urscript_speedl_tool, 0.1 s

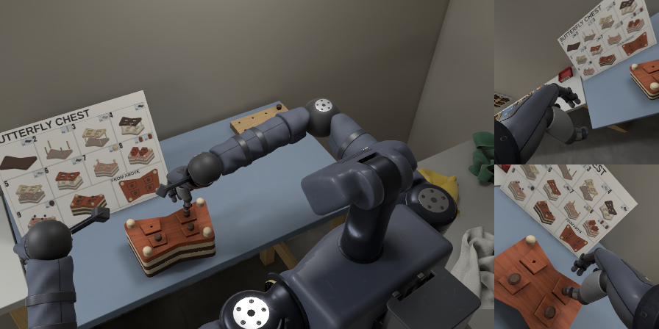R -159 1029 896, 0 100 -2, -59 1 81, 30, tips 15 25 125, 24 70 125, 6 69 125, -10 40 66, -21 39 60. L -373 894 611, 0 100 0, 66 0 -75, 50, tips 15 -14 124, 23 -79 126, 6 -80 125, -10 -41 66, -21 -39 59. Base. Camera 1147, 1 71 71, 100 -1 0

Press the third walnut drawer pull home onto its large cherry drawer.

speedl(in_tool([-0.036, 0.016, -0.102, 0.00, 0.00, 0.00]), a=5) # right
rq_move(169) # right
set_thumb([0.000, 0.000, 0.000]) # right
set_index([0.000, 0.000, 0.000]) # right
set_middle([0.000, 0.000, 0.000]) # right
set_ring([0.000, 0.000, 0.000]) # right
set_little([0.000, 0.000, 0.000]) # right
speedl(in_tool([0.000, 0.000, 0.000, 0.00, 0.00, 0.00]), a=5) # left
rq_move(122) # left
set_thumb([0.000, 0.000, 0.000]) # left
set_index([0.000, 0.000, 0.000]) # left
set_middle([0.000, 0.000, 0.000]) # left
set_ring([0.000, 0.000, 0.000]) # left
set_little([0.000, 0.000, 0.000]) # left
set_base([0.000, 0.000, 0.00])
